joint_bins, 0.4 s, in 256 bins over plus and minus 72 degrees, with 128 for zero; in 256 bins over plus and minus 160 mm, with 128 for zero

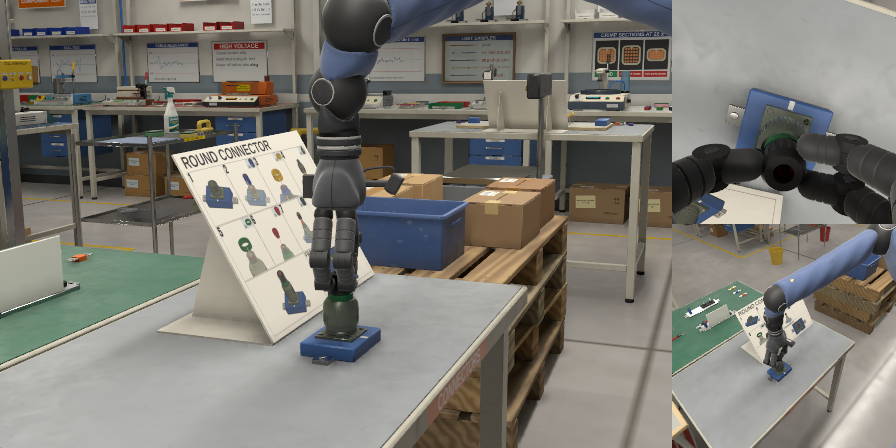R joints 115 16 -112 106 -69 20 67, 702 35 939, -1 1 -100, -36 93 1, 23, tips 0 -26 158, 15 19 160, -15 21 160. Torso joints 596. Camera 80 1022 1246, 53 -83 -19, -84 -54 -2

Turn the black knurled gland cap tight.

123 130 135 127 121 125 201 14 128 128 128 128 128 128 128 128 128 127
